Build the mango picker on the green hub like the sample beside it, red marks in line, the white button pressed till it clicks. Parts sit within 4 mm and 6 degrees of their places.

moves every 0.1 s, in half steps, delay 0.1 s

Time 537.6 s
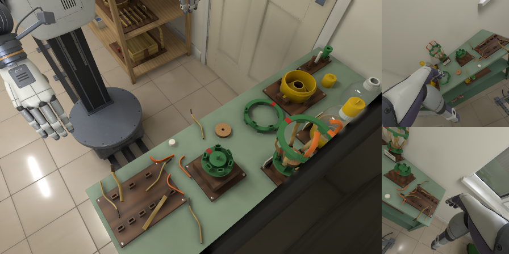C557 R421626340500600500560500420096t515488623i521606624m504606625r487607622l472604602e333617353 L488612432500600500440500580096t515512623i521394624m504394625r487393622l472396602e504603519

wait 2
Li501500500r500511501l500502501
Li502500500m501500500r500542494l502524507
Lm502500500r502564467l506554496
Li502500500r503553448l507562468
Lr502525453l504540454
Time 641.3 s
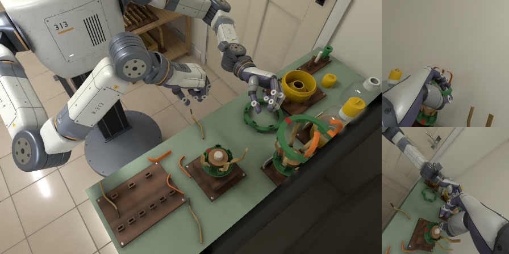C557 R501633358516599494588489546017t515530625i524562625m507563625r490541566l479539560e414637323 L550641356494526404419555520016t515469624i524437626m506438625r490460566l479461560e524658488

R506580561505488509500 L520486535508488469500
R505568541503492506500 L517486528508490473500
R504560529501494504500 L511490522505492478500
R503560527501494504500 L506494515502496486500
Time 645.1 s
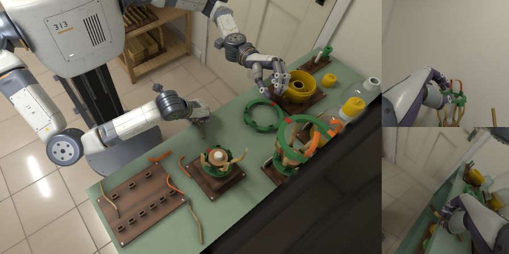C557 R504702386503600502579497562007t515535625i524557626m506557625r490541566l479539560e410670341 L555637365512532406436575517016t515469624i524437626m506438625r490460566l479461560e523655495

Rt500504500m500495500
Rt502523490i497489495m499490494r500500498l500501498
Rt506543474i494479488m498481487r500500497l500500497
Rt510554456i492472481m497474479
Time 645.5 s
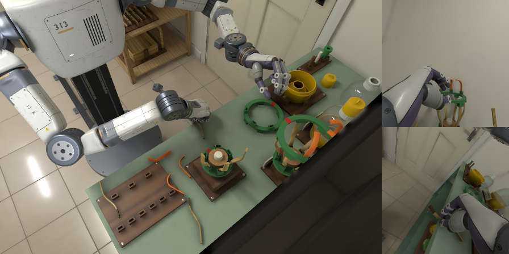C557 R504702386503600502579497562000t515539625i524552626m506553625r490541565l479539559e410671341 L555637365512532406436575517016t515469624i524437626m506438625r490460566l479461560e523655495

Rt510552459m498474481r500500497l501500497
Ri492470481m497473480r500500497
R500496500l501501498 L502508502504500497500
R500488500r500500497l500500498 L503516506509502495500
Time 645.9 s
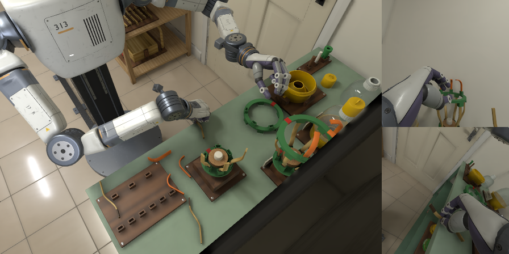C557 R504702386503600502579497562000t515541623i524553625m506553625r490540562l479539556e410671341 L556637365512532406436575517016t515469624i524437626m506438625r490460566l479461560e523655495

R500472500 L504530513513504490500e502478518
R502456498498500498500i492470482r500500497l500500498e512478485 L506540517520506484500e499474524
R505446495492498497500 L507556521527506481500e499472526
R507444489486496496500 L509562523529508478500e497472526
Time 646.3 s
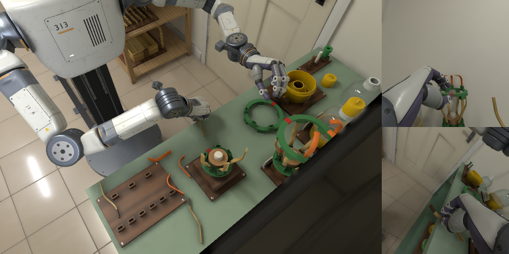C557 R504698386503600502579496562000t515541623i524553625m506553625r491540559l479539554e411669340 L556643368512539409441577525016t515469624i524437626m506438625r490460566l479461560e523651498

R512448483479496493500r499501498l500501499 L511568526531508476500e499468524
R517454476471494488500 L509566525533508476500e499470520
R520464472465492488500e520442472 L507562523531508480500e502472514
R520470468463492487500i492469481r500501499l500501499e518436470 L506552519524506483500e503476510
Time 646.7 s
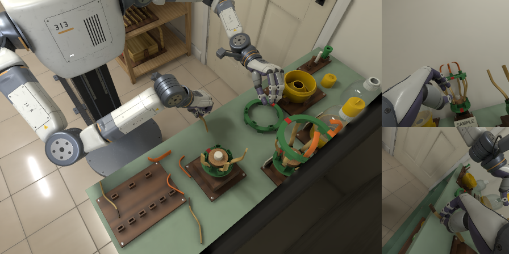C557 R507687382508599488577501564000t515541623i524553626m506553625r490541557l479540552e415661336 L558656373515555418455578544016t515469624i524437626m506438625r490460566l479461560e522646503

R520472466464492485500 L506536513518504486500e503482506
R520472466462492485500 L505526509513502492500e502490502
R520474466462492485500r500502499 L501512504507502495500e502492500
R522474467462492485500
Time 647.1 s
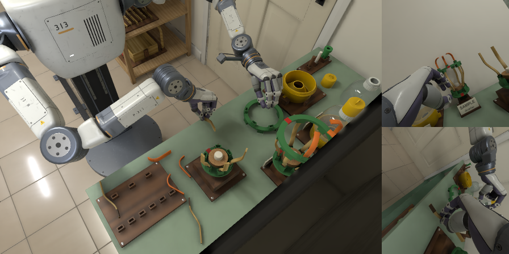C557 R512680374520590462573512567000t515541623i524553626m506553625r490542556l478541551e419649331 L560665376519565426465575556016t515469624i524437626m506438625r490460566l479461560e523642504

R522474467462490485500
R520474466463490487500
R520474466463492487500
R521476464462492485500
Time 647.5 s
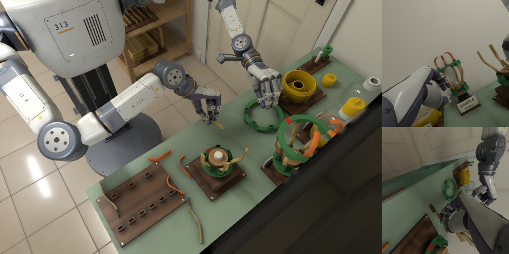C557 R516675367530577444571521567000t515541623i524553626m506553625r490543556l478541551e420644330 L560666376519565426466575557016t515469624i524437626m506438625r490460566l479461560e523642504

R523476465462492485500
R521476464462492485500
R521476464462492485500
R521476464462492485500
